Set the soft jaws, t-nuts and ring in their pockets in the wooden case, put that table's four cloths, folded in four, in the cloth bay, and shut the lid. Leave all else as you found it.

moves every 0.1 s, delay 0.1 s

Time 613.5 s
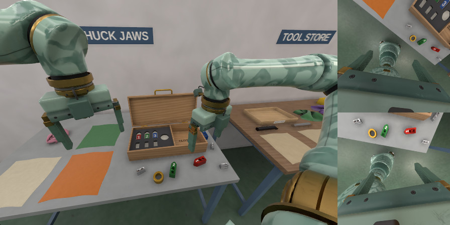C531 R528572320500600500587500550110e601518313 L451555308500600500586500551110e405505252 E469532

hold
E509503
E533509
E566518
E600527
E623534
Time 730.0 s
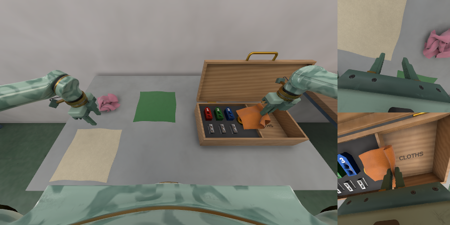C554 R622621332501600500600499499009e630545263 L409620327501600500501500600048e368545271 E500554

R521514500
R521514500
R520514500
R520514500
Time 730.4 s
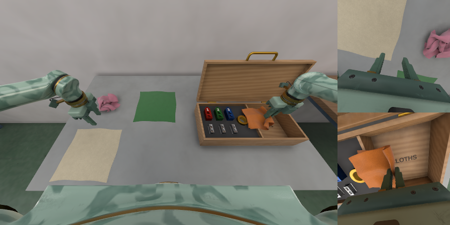C554 R630628332500600500600500499009e629547264 L409620327501600500501500600048e368545271 E500554

R520515500
R520515501
R520515500
R520515500
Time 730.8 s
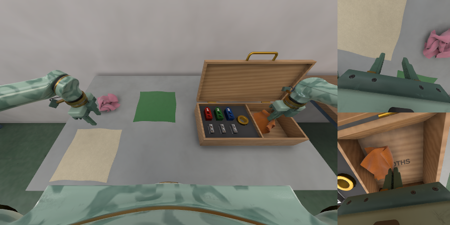C554 R638633332500600500600500499003e628549265 L409620327501600500501500600048e368545271 E500554

R519515500
R519515500
R518514500
R517513500501500500500
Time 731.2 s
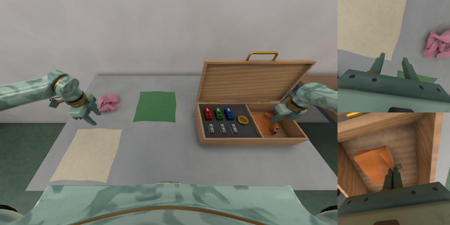C554 R647641331500600500600500499003e625555270 L409620327501600500501500600048e368545271 E500554

R515511500
R513509500
R510506501
R508505500
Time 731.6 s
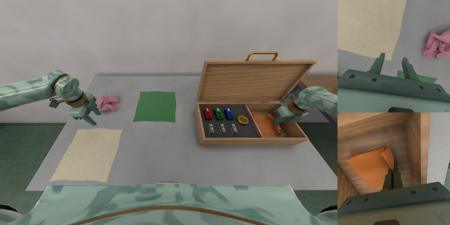C554 R652645331500600500600500499003e622558272 L409620327501600500501500600048e368545271 E500554

hold
R502501499
hold
hold
R500501499500500500525
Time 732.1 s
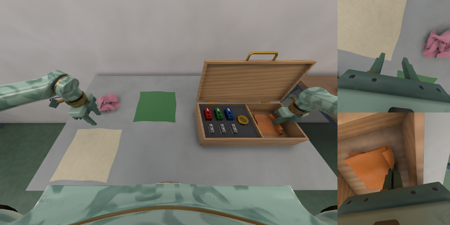C554 R653645331500600500600500499003e621560274 L409620327501600500501500600048e368545271 E500554

hold
hold
hold
R500499500
hold
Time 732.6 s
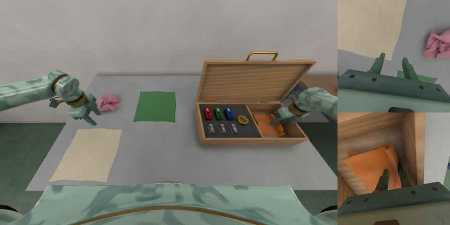C554 R653646331500600500600500499028e621560274 L409620327501600500501500600048e368545271 E500554

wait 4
R500499500
hold
hold
hold
R500496500
R500492500
R501488499
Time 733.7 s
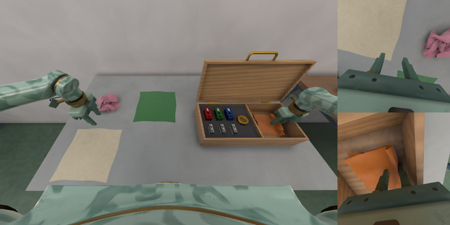C554 R653645331500600500600500499028e621559273 L409620327501600500501500600048e368545271 E500554

R500486499
R500483499e507486496
R500480499499500500500e506485495
R498476499499498500500
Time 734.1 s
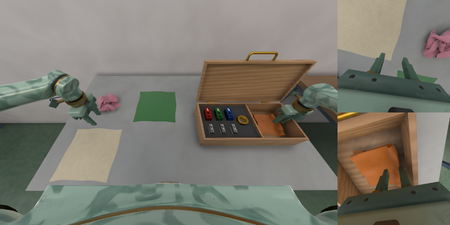C554 R653640331500600500600500499028e623555272 L409620327501600500501500600048e368545271 E500554

R497473499500496500500
R494472498500495500500
R490473497500495500504
R483476498500492500500
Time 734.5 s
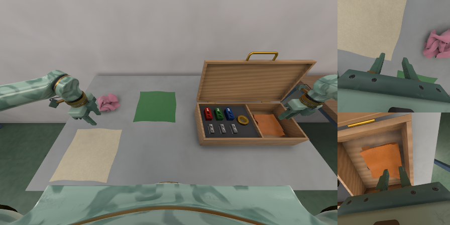C554 R652629331501600500600499504028e627549267 L409620327501600500501500600048e368545271 E500554

R475479498499489500509
R468483498499487500500
R463486498500485501505
R460488498500484501500
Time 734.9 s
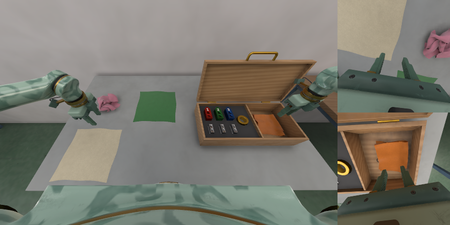C554 R641619331501600500598499521042e631544260 L409620327501600500501500600048e368545271 E500554

R460490497499485501504
R461491498499486501500
R465492498500487501500
R471493499500490501500
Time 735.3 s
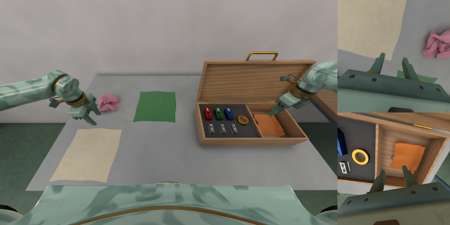C554 R624615330501600500591499541046e631543259 L409620327501600500501500600048e368545271 E500554

R478495499500493500500
R487497499
R495499499499499501503
hold
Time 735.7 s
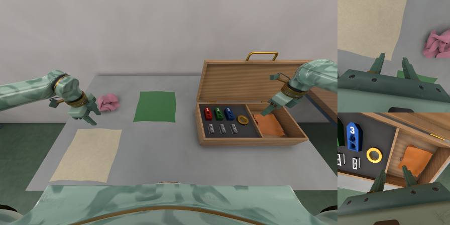C554 R617613330501600500587499549046e631543260 L409620327501600500501500600048e368545271 E500554

R500500500500500500500
hold
hold
B500501500
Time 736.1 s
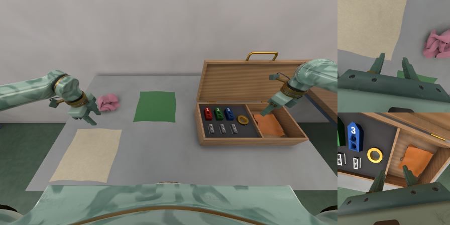C554 R617613330501600500587499549049e631543260 L409620327501600500501500600048e368545271 E500554

B501509501
B503522501
B505532502
B505532502
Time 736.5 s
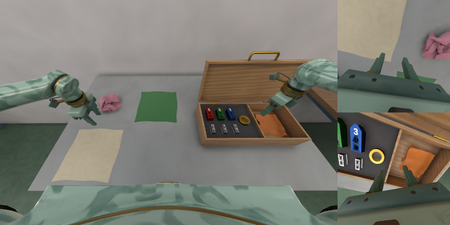C554 R616613330500600500587500549049e628543261 L409620327500600500501500600048e365545271 E500554

B503524502
hold
hold
hold
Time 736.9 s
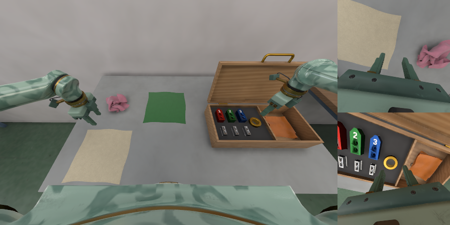C554 R617613330501600500587499549049e632543260 L410621327501600500501500600048e369545271 E500554

hold
R497498500
hold
hold
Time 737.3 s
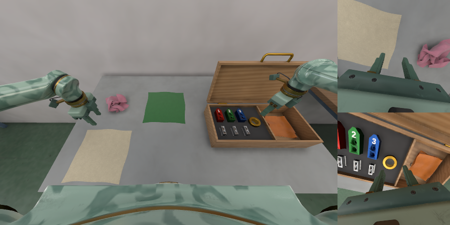C554 R617613330501600500587499549049e631543260 L409621327501600500501500600048e368545271 E500554

hold
hold
hold
R490498499500497500500 L504498503
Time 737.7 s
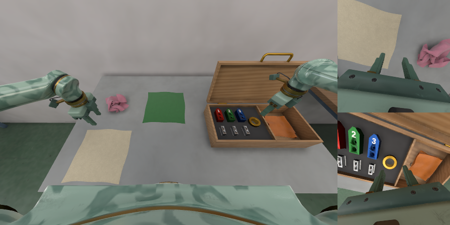C554 R617613330501600500587499549049e631543260 L409620327501600500501500600048e368545271 E500554

R480496499500494500500 L510496507
R471495499500491500500 L514495510
R465494499500489500500 L516494512
R460493498500486500500 L518493514
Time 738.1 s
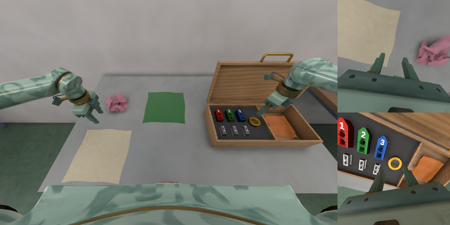C554 R609612330501600500583499555049e630543262 L412619329501600500501500600048e370546274 E500554

R456492498500485501500 L520492515
R454493499499484501500 L521491516
R452494500499485501500 L522491517
R451495501500485500500 L522492517
